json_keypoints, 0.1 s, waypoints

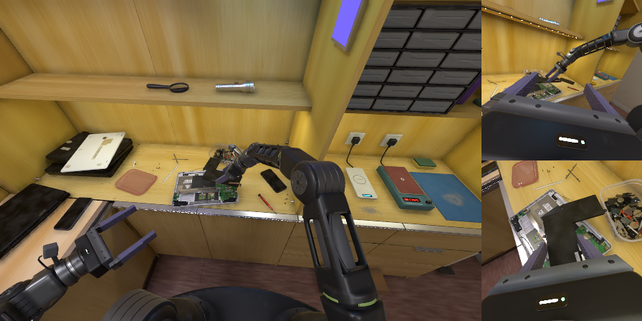R 640 150 95, 16 62 -77, 96 -27 -2, 71. L 290 328 266, 79 -60 -7, -61 -79 -2, 110. Camera 53 9 779, 71 6 -70, 8 -100 0
{"right": {"points": [620.6, 76.5, 187.2, 596.0, 163.0, 95.6, 683.9, 137.8, 93.9]}, "left": {"points": [194.7, 400.0, 274.4, 250.6, 275.8, 264.6, 329.4, 379.2, 267.3]}}

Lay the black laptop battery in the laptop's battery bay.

{"right": {"points": [611.6, 132.7, 179.8, 571.2, 210.1, 88.3, 650.9, 210.0, 87.7]}, "left": {"points": [195.0, 400.0, 274.3, 250.8, 275.9, 264.5, 329.7, 379.2, 267.4]}}
